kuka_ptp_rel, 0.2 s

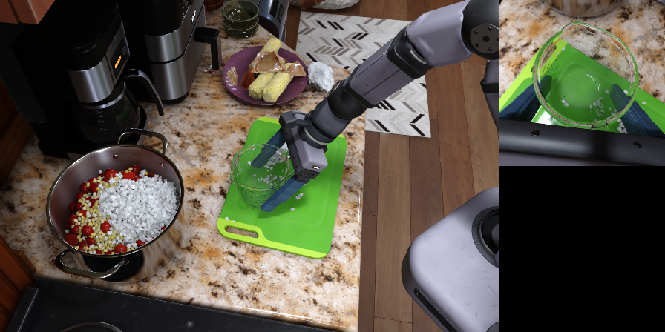R joints -15 28 124 77 25 58, 457 221 51, 23 49 -84, 91 -42 1, 102. Torso joints 879. Camera -17 589 910, 49 -35 -80, -57 -82 0

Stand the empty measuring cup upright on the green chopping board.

GRIP(93.2)
